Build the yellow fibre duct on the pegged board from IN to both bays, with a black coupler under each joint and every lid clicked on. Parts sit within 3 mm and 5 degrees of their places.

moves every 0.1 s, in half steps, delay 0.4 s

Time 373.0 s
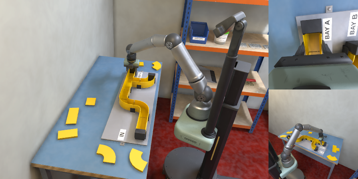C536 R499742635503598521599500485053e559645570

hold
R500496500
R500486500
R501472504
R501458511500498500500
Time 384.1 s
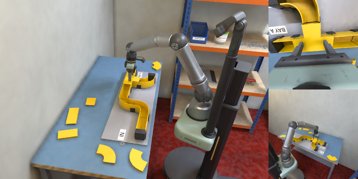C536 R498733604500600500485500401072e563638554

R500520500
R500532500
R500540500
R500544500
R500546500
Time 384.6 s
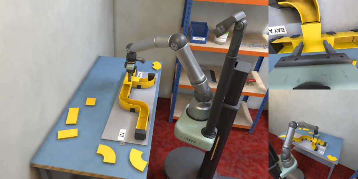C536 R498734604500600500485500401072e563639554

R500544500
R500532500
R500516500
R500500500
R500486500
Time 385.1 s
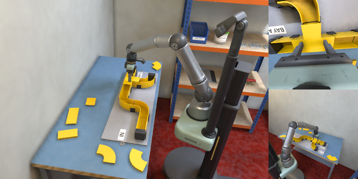C536 R497734604499600500485500401072e563639554

R500484500
R502492501
hold
hold
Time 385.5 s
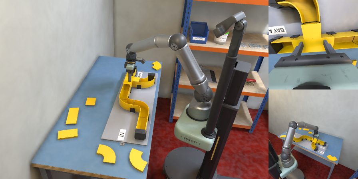C536 R497733604500600500485500401072e564639554

R498492499499498502500
R494484494501496503460
R478480478501486503460
R459480459501476504460
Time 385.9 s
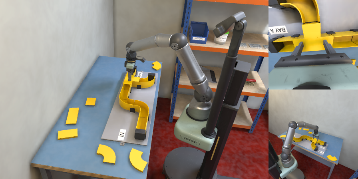C536 R498732604500600500485500401072e564638554

R440486439499464508468
R425494423501454511500e484508480
R417498416502450511500
R414500411504448512500
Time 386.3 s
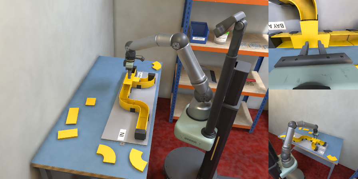C536 R493728600498600500495500400027e565637553

R416500412504448512500
R414502411506448513500
R413500413506450513500
R414500411506450513500
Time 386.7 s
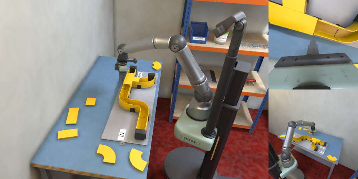C536 R475727581489599499532503405000e561640549

R416500412508448513500
R416500412510448514500e458536473
R414500411513450513500
R414500411514450513500
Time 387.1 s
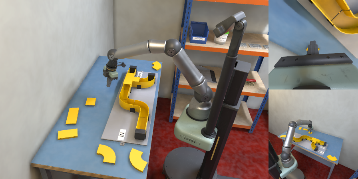C536 R456727562481598498566511425000e553645545

R415502414514452515500
R415506416514452513500
R418522419514454513500
R426538426513458513500
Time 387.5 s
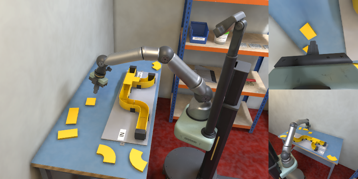C536 R437726542473596498588524458000e543655539

R440546439511466510500
R455552453510476508500
R473540474504486506500
R487524487501492503500
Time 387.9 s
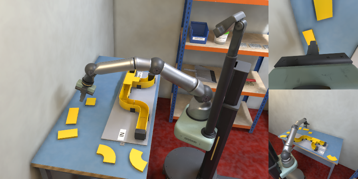C536 R420731524464593497593535494000e531672534

R495510496
hold
hold
hold
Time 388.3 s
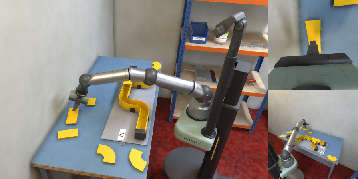C536 R413739517461592497592539508000e525684531

R499506502
R501514503
R501524503
R501526503
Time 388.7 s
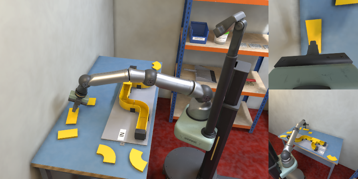C536 R413740517461592497592539508000e525684531

R499526502
R500518500499502502500
R500512500
R502506501500500500500
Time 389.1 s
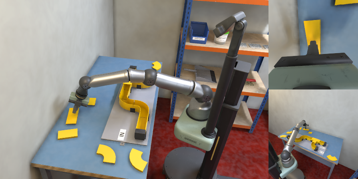C536 R413745517461592496592539508000e525684531

R510506501501500496500
R522504503503500492500
R539502505501500485500
R554504508500500481500
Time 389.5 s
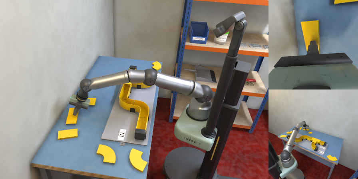C536 R413748517461592497592539507000e525684531

R564504509501500477500
R569504509502500475500
R567504508501500477500
R561504508503500480500e515474494
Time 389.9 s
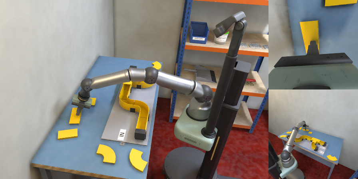C536 R421748518469595497595531508000e528679531

R544502507501500484500
R528502503502500488500
R514498503
R503492499501500498540
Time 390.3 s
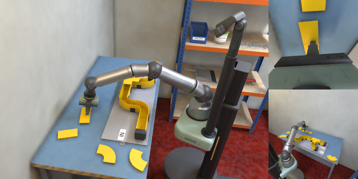C536 R435748520486599499599514508000e532671531

R498482499499500497540
R494478500499500496540
R490478499500500494540
R488482498501500490535
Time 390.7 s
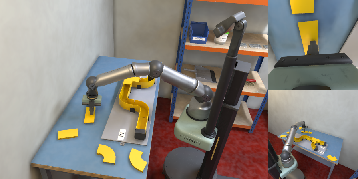C536 R439748521491600500599509508000e532670531

R488488498501500490500
R492496497500500494500
R496498499
hold
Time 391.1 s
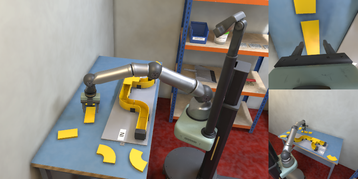C536 R438743521496600500600504508075e529676531

hold
hold
R500510500501498498500
R500522500
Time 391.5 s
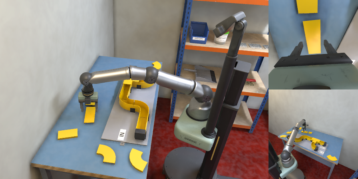C536 R436742520499600500600501508075e527681531

R500532500
R503534499
R503530499
R500518500
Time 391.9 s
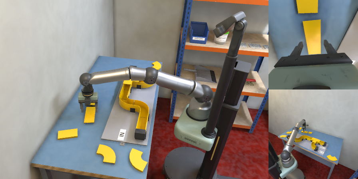C536 R436745520500600500600500509075e526682531

hold
R498502499500500500460
R500500500500500500460
R500500500500500500460
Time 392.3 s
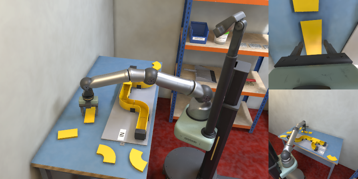C536 R437751520500600500600500509075e526682531

R500500500500500500490
R500500500500500500490
R503492499500500500490
R505478498
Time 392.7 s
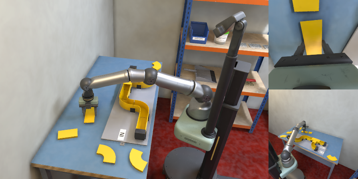C536 R437751520500600500600500509059e526683531

R516456495500502500500
R530436491
R549424485500504500500
R566422480500506500500
R582438475499506502500
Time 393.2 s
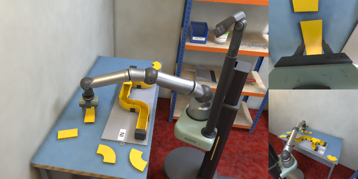C536 R437748520500600500600500508059e528679531

R593460470499508502500
R602478467500510500500e588416484
R611492466500510500500
R614500465502508501500
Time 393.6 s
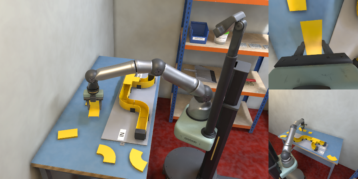C536 R450732516499600500600501505059e541658530

R613500467502508501500
R614500465500510500500
R615500466499510502500
R613500467499508502500
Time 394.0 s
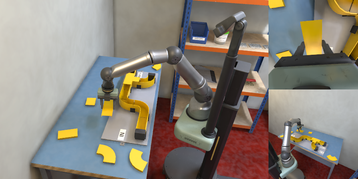C536 R473728509497600500600503498059e561641528

R608502467500508500500
R592508472500508500500
R571512478500506500500
R542512487500504500500
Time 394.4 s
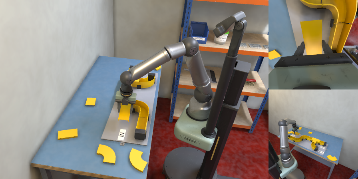C536 R498728501495600501599505491059e581631530

R519510494
R507506498
hold
hold
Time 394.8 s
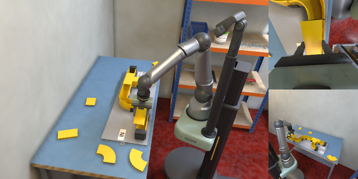C536 R517730496494600501599506486059e591627532

hold
R498506499
R498514499502500501500
R500516500
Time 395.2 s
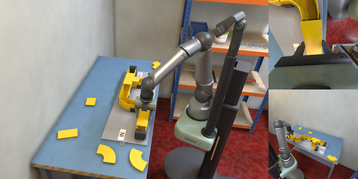C536 R518731495494600501599506485059e591627532

R500514500
R496508501
R493502502
R495500502
R497500501499500497500
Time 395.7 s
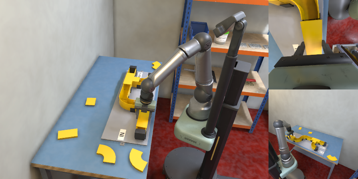C536 R518733495494600502599506485059e590628531

R498502499499500496500
R498504499500500494500
R500506500500500494500
R502508501499500496500
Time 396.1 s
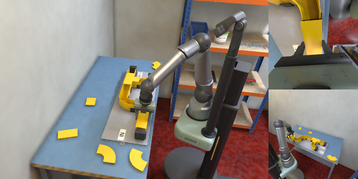C536 R517734496495600501599506486059e588628531

R502514501
R500518500
R500524500
R500532500
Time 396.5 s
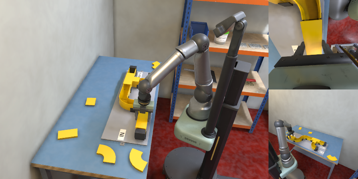C536 R517735496499600501599501486059e586629530

R500536500
R500540500
hold
R500538500
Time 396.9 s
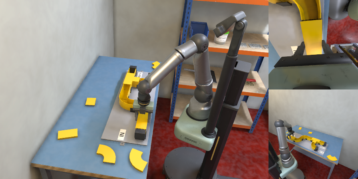C536 R517736496500600500599500486059e585629530

R500524500
R500512500
R500510500
R500508500
